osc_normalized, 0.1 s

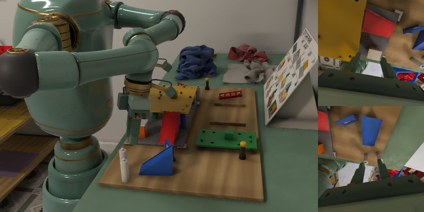R 317 -353 923, -17 -9 -98, 41 -91 1, 37. L 304 -140 911, 1 -1 -100, -5 -100 1, 58. Base. Camera 523 -1142 1338, -15 91 -38, 99 15 -4

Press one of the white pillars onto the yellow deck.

[-0.051, 0.015, -0.034, 0.000, 0.000, 0.000, 0.32, 0.048, 0.115, 0.057, 0.004, -0.001, 0.047, -0.05, 0.000, 0.000, 0.000]
